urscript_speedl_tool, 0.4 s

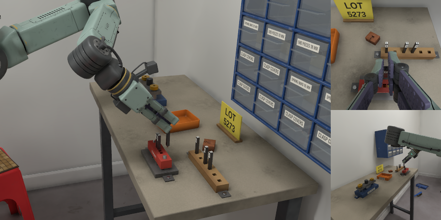R 16 385 814, 68 69 24, 33 0 -94, 6. Base. Camera 508, 1 40 92, 100 -3 0

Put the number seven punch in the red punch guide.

speedl(in_tool([-0.046, -0.004, -0.009, 0.01, -0.01, 0.01]), a=5)
rq_move(255)
set_base([0.000, 0.000, 0.000])
